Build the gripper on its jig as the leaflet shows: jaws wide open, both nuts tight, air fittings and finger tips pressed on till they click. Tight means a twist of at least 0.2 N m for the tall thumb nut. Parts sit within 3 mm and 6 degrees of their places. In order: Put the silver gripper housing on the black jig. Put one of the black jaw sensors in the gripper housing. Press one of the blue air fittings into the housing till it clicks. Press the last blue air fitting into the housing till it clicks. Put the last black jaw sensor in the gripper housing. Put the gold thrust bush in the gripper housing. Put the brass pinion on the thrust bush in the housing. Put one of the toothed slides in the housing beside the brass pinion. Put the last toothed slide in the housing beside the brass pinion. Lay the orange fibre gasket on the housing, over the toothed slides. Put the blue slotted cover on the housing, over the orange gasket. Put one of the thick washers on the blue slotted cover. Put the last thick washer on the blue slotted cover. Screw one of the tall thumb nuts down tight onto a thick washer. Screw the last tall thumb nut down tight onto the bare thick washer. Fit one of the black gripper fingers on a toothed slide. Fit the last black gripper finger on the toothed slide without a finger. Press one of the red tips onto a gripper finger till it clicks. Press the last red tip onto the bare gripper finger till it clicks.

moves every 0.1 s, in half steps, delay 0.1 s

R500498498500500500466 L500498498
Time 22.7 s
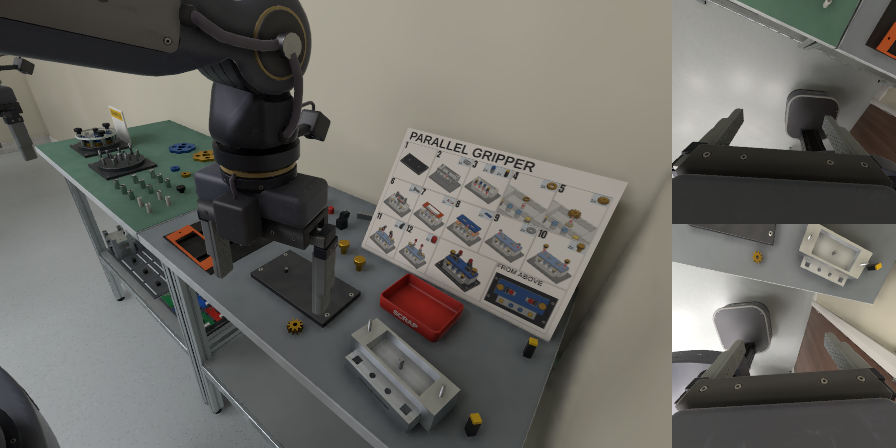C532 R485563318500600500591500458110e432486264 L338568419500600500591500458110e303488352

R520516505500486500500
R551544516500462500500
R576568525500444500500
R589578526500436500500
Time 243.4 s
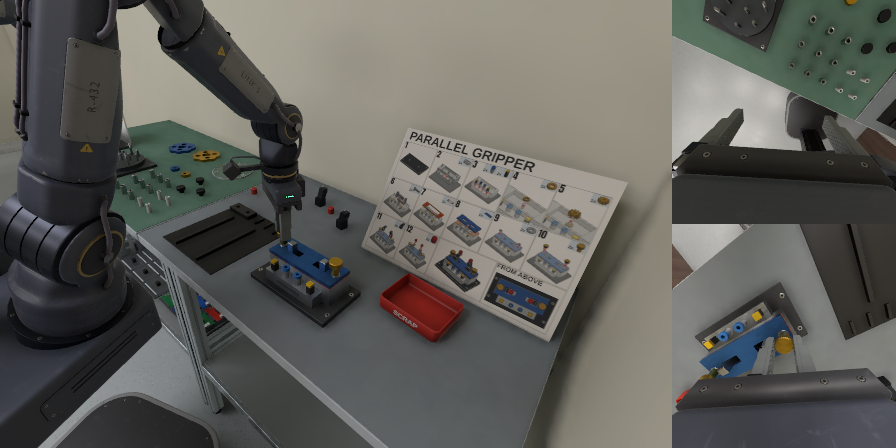C532 R477600399500600500462500593024e444488352 L329568477500600500593500464110e298488409

R500500498500614500500
R500500498500616500500
R500500498500612500500
R500500498500612500500
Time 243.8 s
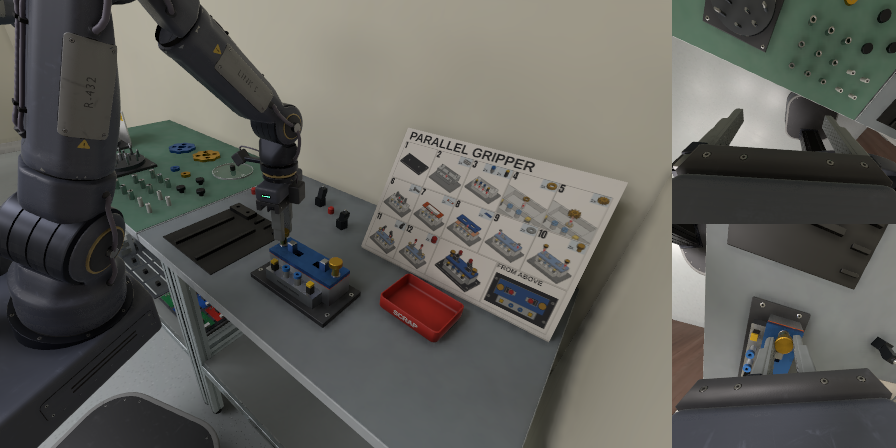C532 R477600399500600500541500591024e442487354 L329568477500600500593500464110e298488409

R500500498500616500500
R500500498500616500500e484496520
R500500498500612500500
R500500498500612500500
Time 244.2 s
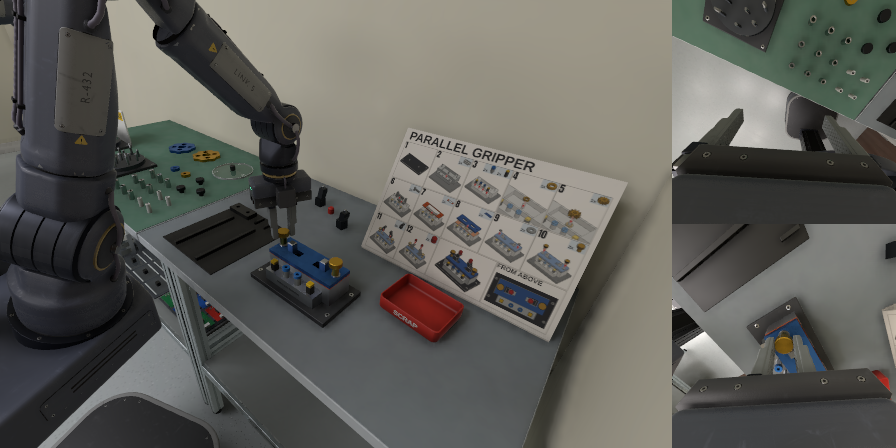C532 R477600399500600500595500531024e440487357 L329568477500600500593500464110e298488409

R500500498500614500500
R500500498500616500500e478498528
R500500498500616500500
R500500498500614500500
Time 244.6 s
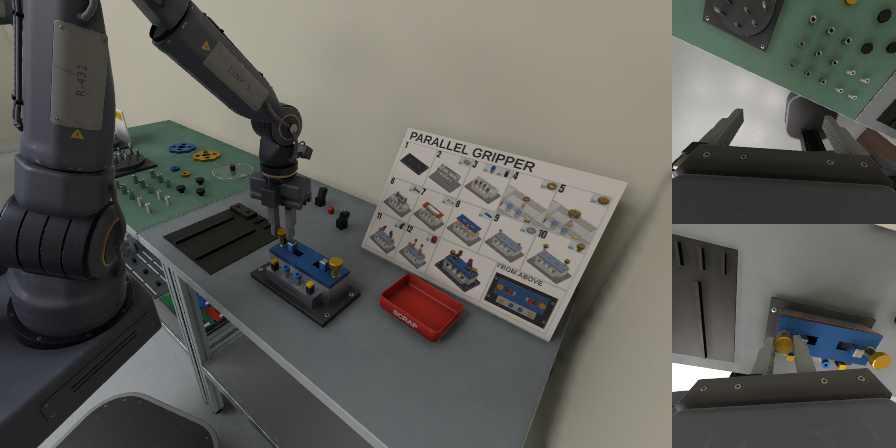C532 R477600399500600500586500449024e436486361 L329568477500600500593500464110e298488409

R500500498500612500500e469502541
R500500498500614500500
R500500498500614500500
R500500498500616500500
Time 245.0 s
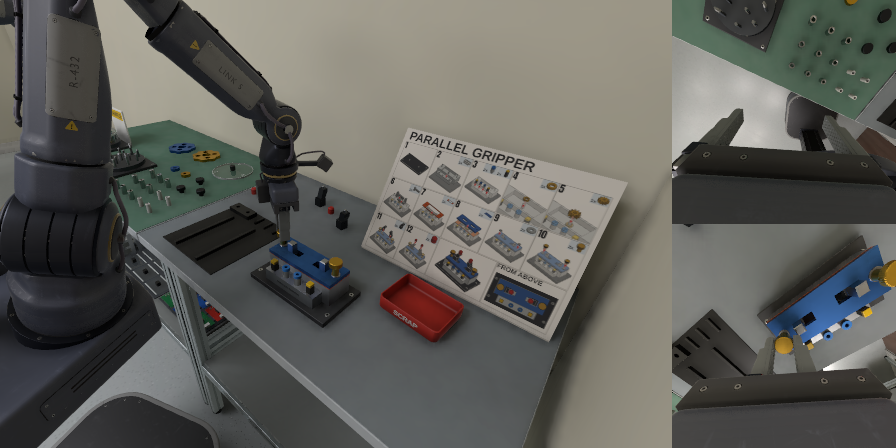C532 R477600399500600500521500402024e430487369 L329568477500600500593500464110e298488409

R500500498500614500500e460514557
R500500498500614500500
R500500498500612500500
R500500498500614500500
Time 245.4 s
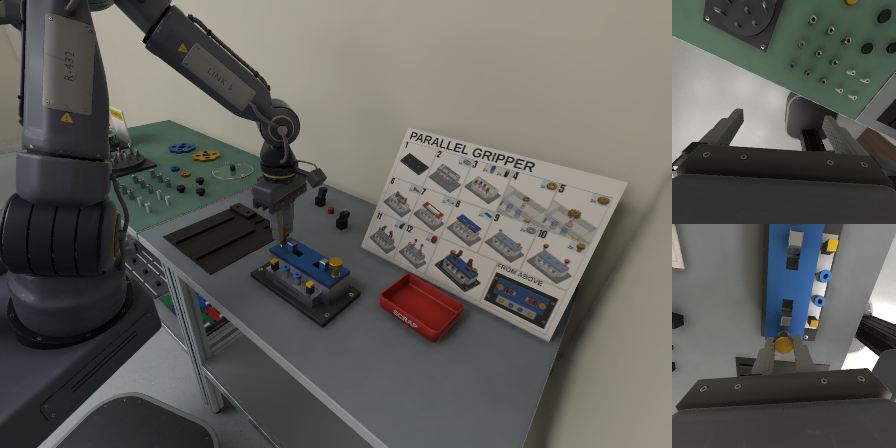C532 R477600399500600500441500419024e422489380 L329568478500600500593500464110e298488409

R499500496500612500500
R499498496500616500500
R499498496498614500500
R499498496498612500500e466548564
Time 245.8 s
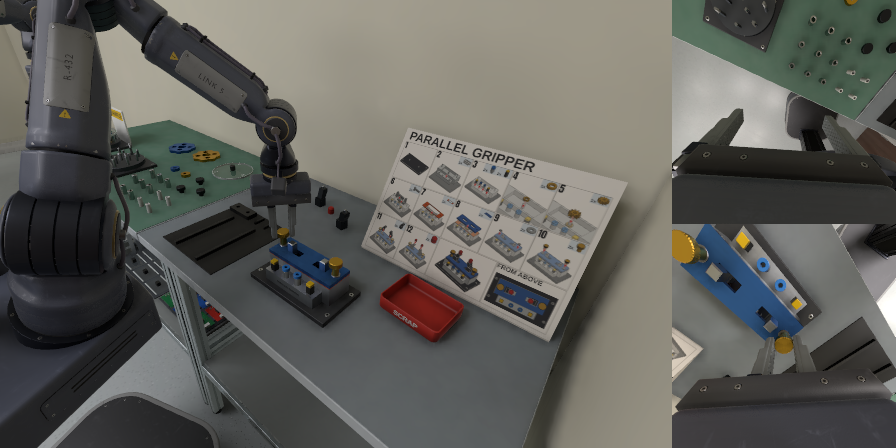C532 R477601399500600501401500489024e414495392 L329568478500600500593500464110e298488409

R499498496498614500500
R499498496498614500500
R499498496498612500500
R499498496498612500500
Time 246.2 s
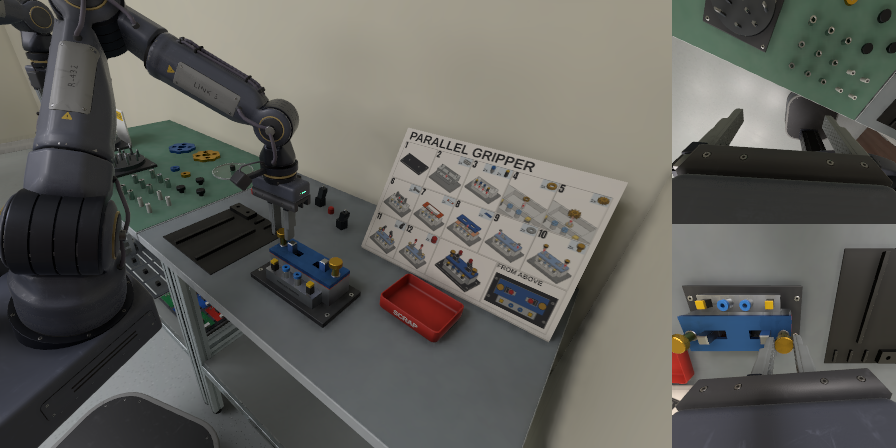C532 R477601399500600501425500566024e408505404 L329568478500600500593500464110e298488408

R500498498498614500500
R500498498500608500500
R500498498500570500500
hold
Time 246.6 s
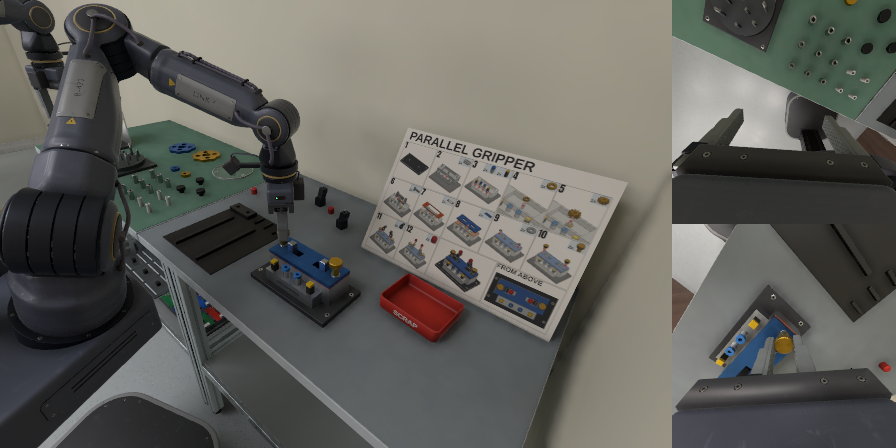C532 R477601399500600500494500600024e405515413 L329568477500600500593500464110e298488408

hold
R500498498500500500500
R500498498500500500510
R500498498500500500509
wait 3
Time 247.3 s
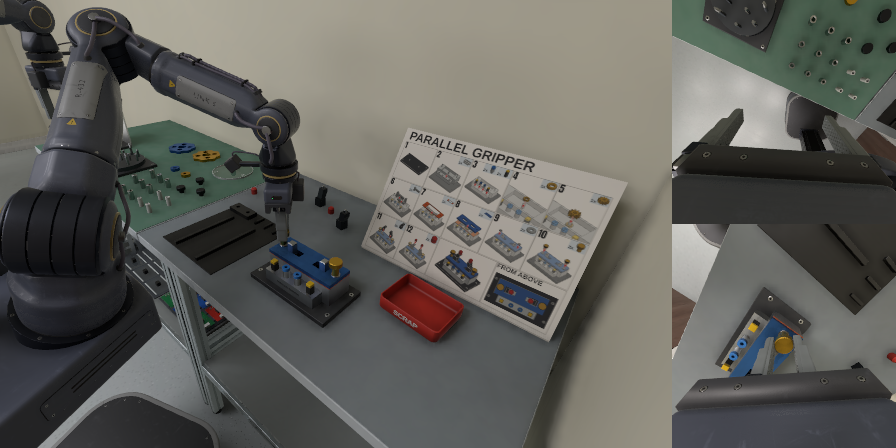C532 R477601399500600500498500600025e405516414 L329568477500600500593500464110e298488409

hold
R500500498500492500500
R499500496500450500500e506486490
R499502496500406500500
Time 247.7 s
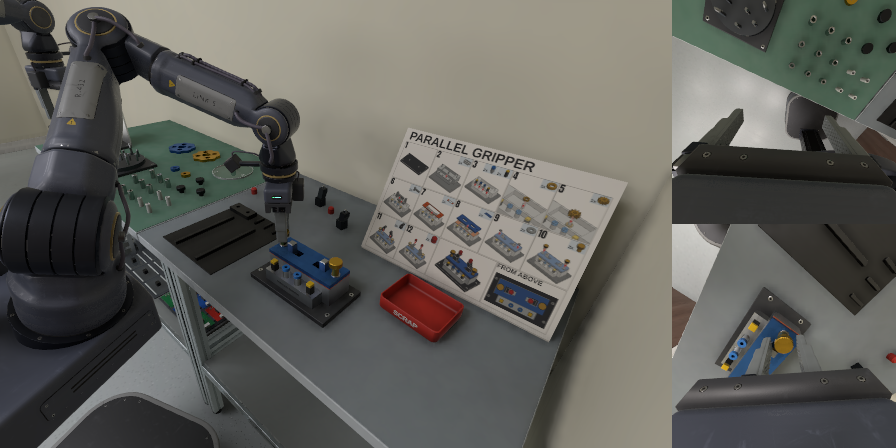C532 R477600399500600500496500600033e405516414 L329568478500600500593500464110e298488409

R500500498500386500500
R500498498500382500500
R500498498500378500500
R500500498500378500500
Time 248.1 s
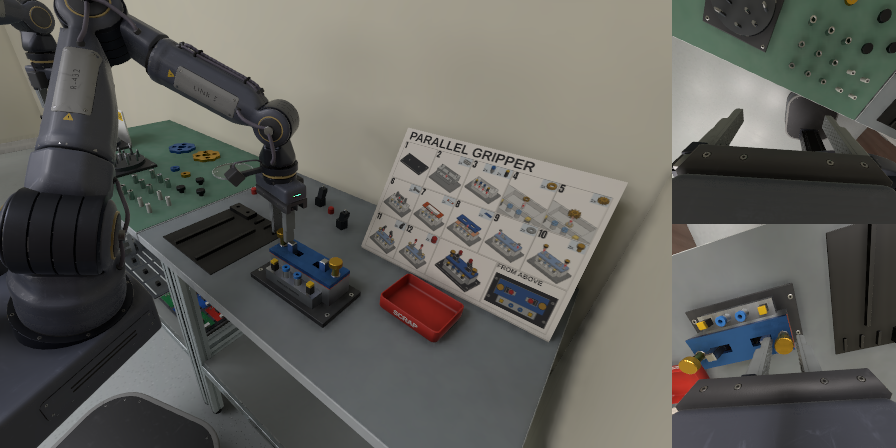C532 R477601399500600500428500569033e407507406 L329568478500600500593500464110e298488409

R500500498500378500500
R500498498500382500500
R500498498500378500500
R500498498500376500500e535466442
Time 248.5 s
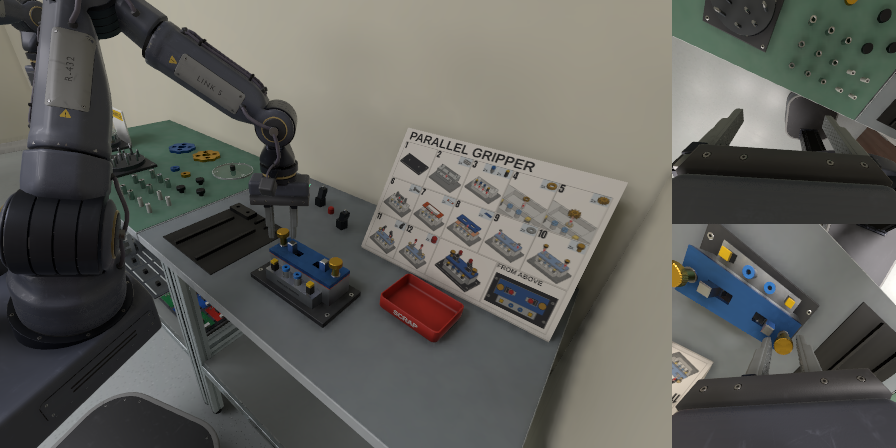C532 R477601399500600500401500488033e413497394 L329568477500600500593500464110e298488409

R501498498500380500500
R501498498502382500500
R500500498502378500500
R498500499500380500500
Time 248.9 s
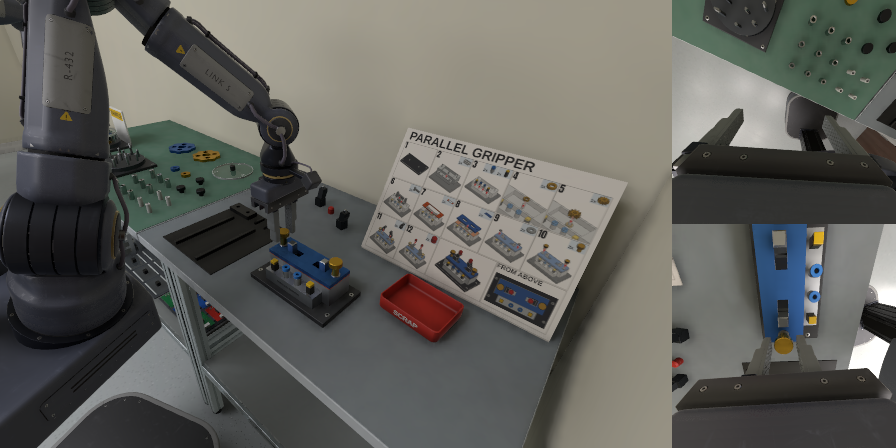C532 R477601399500600500448500415033e422489381 L329568478500600500593500464110e298488409

R500498498500380500500
R500498500500380500500e535492457
R500498498500380500500
R500498498500382500500
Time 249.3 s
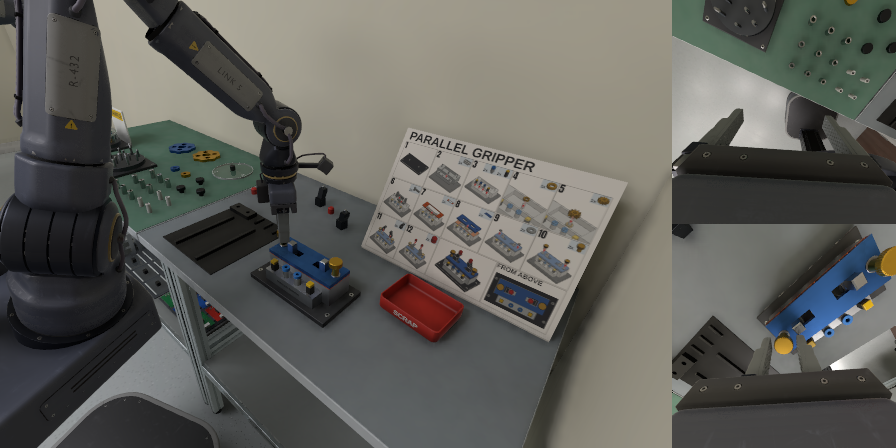C532 R477601399500600500533501406033e430487369 L329568477500600500593500464110e298488409

R500498498500380500500
R500500498500380500500
R500500498500380500500
R500498498500380500500
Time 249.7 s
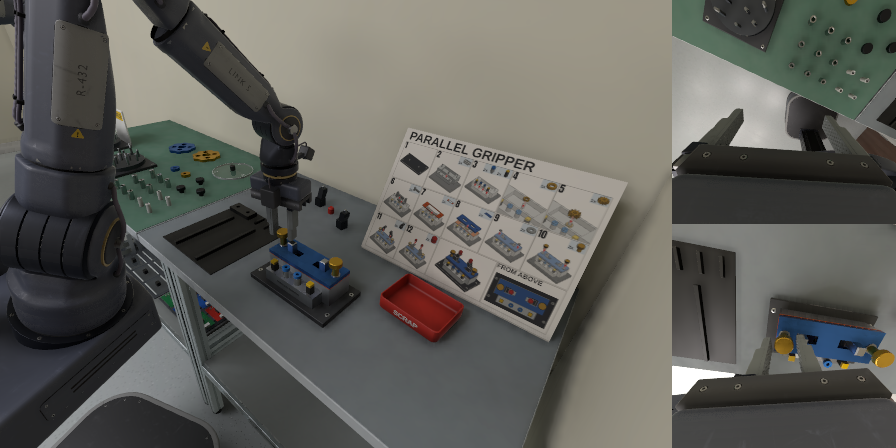C532 R477601399500600500594500466033e437486361 L329568477500600500593500464110e298488409

R498498499502378500500e512502483
R498498499502378500500
R498500499500380500500
R500500498500378498500
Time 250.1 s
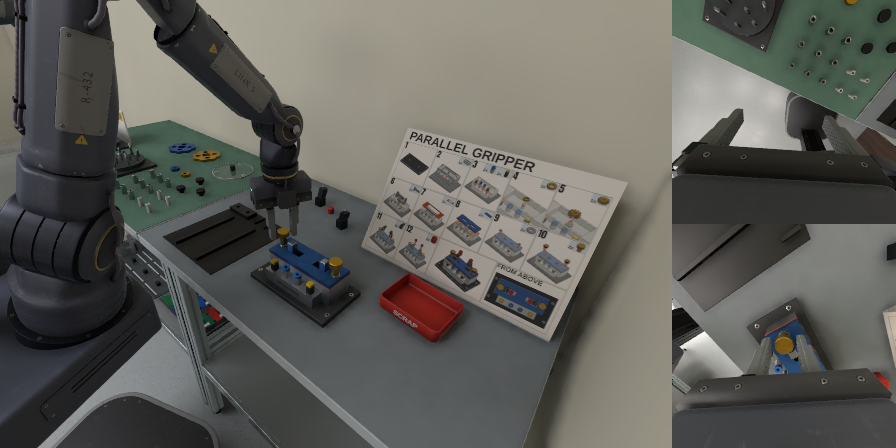C532 R477601399500600501586500550033e440487357 L329568477500600500593500464110e298488409

R500498498500378500500
R500498498500378500500
R500498498502378500500
R500500498502388500467
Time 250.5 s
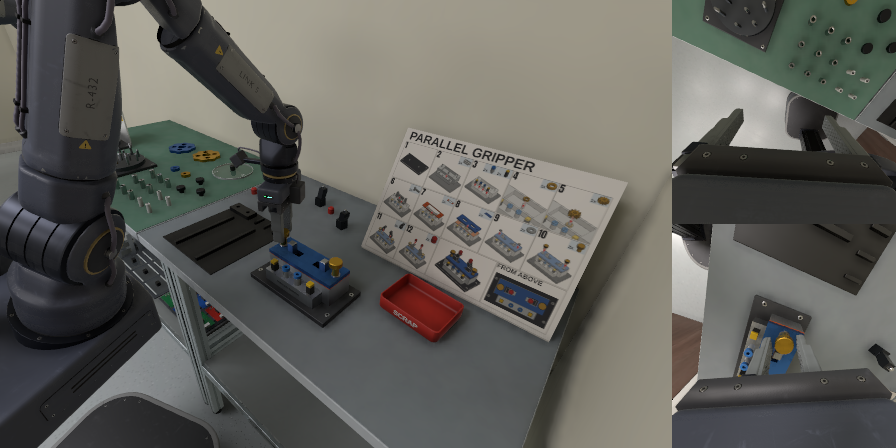C532 R477601399500600500514500599033e443488354 L329568477500600500593500464110e298488409

R500500498500428500500
R500498498500474500500
hold
R500498498
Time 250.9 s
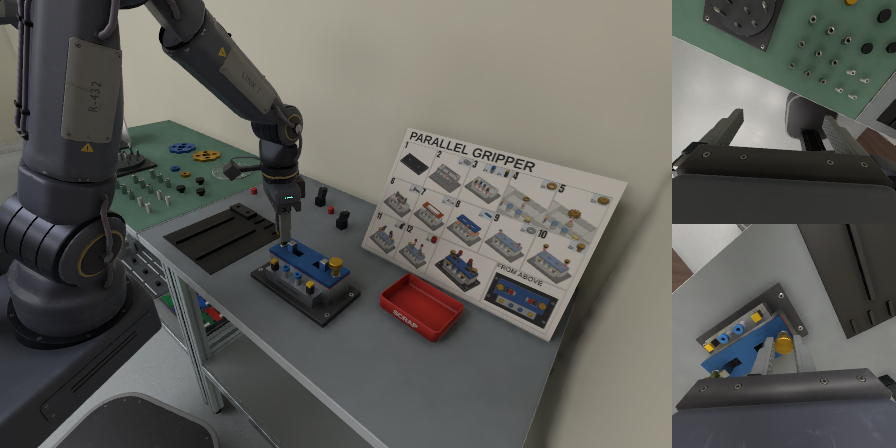C532 R477601399500600500461500592025e444488352 L329568477500600500593500464110e298488409

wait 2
R500498498500546500500
R500498498500592500500
R500498498500612500500e487496514
R500498498500614500500
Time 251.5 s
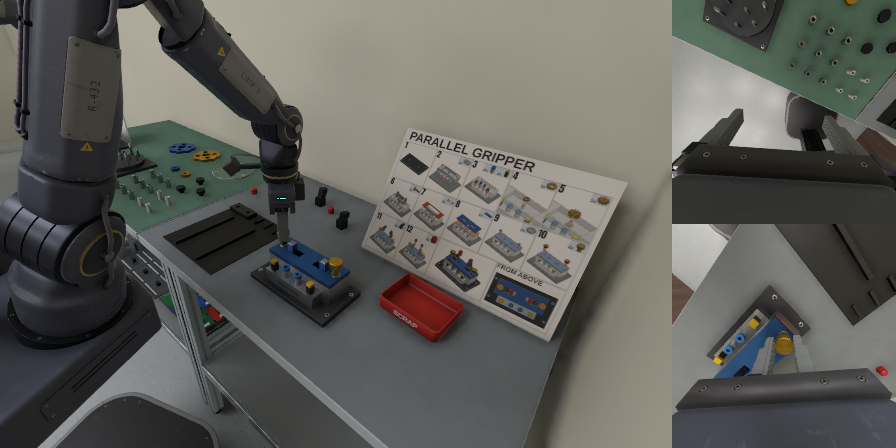C532 R477601399500600500493500600024e444488353 L329568477500600500593500464110e298488409

R500498498500614500500
R500498498500616500500
R500498498500616500500
R500498498500614500500
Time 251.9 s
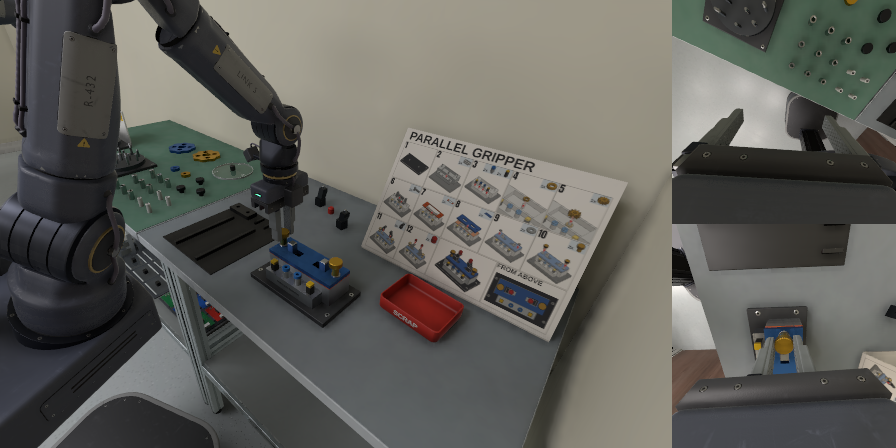C532 R477601399500600500569500572024e441487356 L329568477500600500593500464110e298488409

R500498498500616500500e482496521
R500498498500616500500
R500498498500614500500
R500498498500614500500
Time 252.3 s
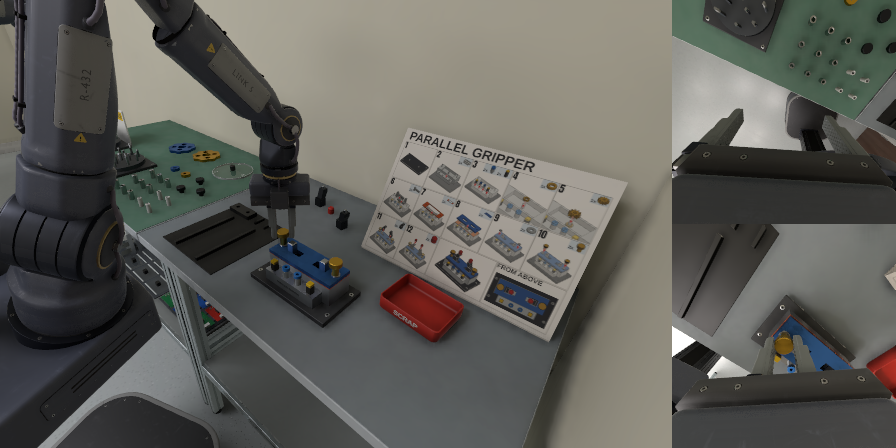C532 R477601399500600500600500497024e438486359 L329568478500600500593500464110e298488409

R500498498500614500500e475498531
R500498498500614500500
R500498498500612500500
R500498498500614500500e465504543
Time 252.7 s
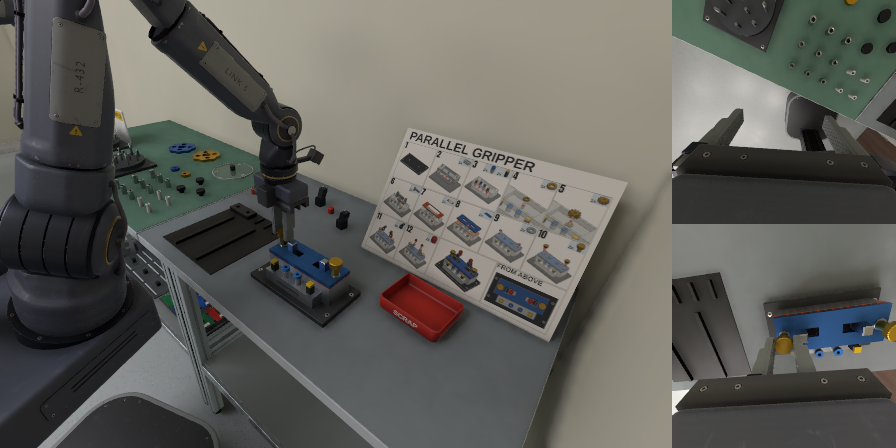C532 R477601399500600500565500424024e433486365 L329568477500600500593500464110e298488409

R500498498500616500500
R500498498500612500500
R500498498500614500500
R500498498500616500500e459518559
